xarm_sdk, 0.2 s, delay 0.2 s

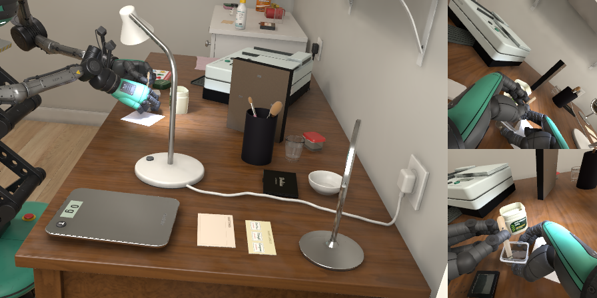R 509 47 19, 21 68 -70, 96 -28 2, 32, tips 15 21 124, 24 67 125, 7 68 125, -10 43 56, -22 42 51. L 503 68 90, 54 -82 -21, -84 -55 -2, 0, tips 15 -41 124, 23 -54 125, 7 -53 125, -11 -43 56, -22 -42 51. Base. Camera 737 -1382 529, 1 91 -41, 100 3 9
right.set_servo_cartesian([508.9, 46.6, 18.6, 178.2, -45.2, 75.3])
right.set_gripper_position(283)
right.move_thumb(15.2, 20.9, 124.4)
right.move_index(23.9, 67.4, 125.1)
right.move_middle(6.8, 68.3, 124.7)
right.move_ring(-10.0, 42.9, 55.5)
right.move_little(-21.9, 41.8, 50.9)
left.set_servo_cartesian([503.2, 67.8, 89.7, -174.3, -78.0, -62.4])
left.set_gripper_position(0)
left.move_thumb(15.3, -41.5, 124.4)
left.move_index(23.4, -53.8, 125.3)
left.move_middle(6.8, -53.0, 124.7)
left.move_ring(-10.6, -42.9, 56.2)
left.move_little(-22.0, -41.7, 50.6)
base.move(0.0, 0.0, 0.0)

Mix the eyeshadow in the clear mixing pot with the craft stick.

right.set_servo_cartesian([509.0, 46.5, 18.5, 178.2, -45.3, 75.3])
right.set_gripper_position(154)
right.move_thumb(16.2, 42.0, 119.3)
right.move_index(22.7, 57.8, 122.5)
right.move_middle(6.2, 58.7, 121.4)
right.move_ring(-10.2, 42.3, 56.1)
right.move_little(-21.5, 41.8, 50.9)
left.set_servo_cartesian([506.5, 68.3, 88.7, -157.6, -78.6, -78.7])
left.move_thumb(15.0, -57.4, 117.3)
left.move_index(21.7, -45.9, 122.3)
left.move_middle(5.7, -44.5, 120.1)
left.move_ring(-10.8, -43.2, 56.1)
left.move_little(-21.7, -41.7, 50.6)
